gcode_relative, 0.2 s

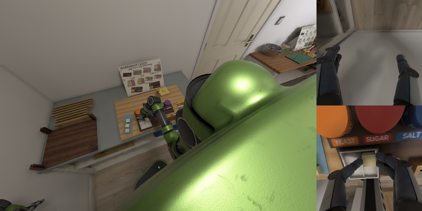R 453 -279 58, 2 0 -100, -40 -91 -1, 28, tips 0 -23 145, 12 23 146, -12 23 146. L 407 530 84, 11 8 -99, -86 50 -6, 126, tips 0 75 145, 12 -74 147, -12 -74 147. Base. Head -45 55. Camera 84 -50 871, 40 -40 -82, -70 -71 0

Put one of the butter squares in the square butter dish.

T1 G91 G1 X0.0 Y0.0 Z0.0 A0.0 B0.0 C0.0 S13.4
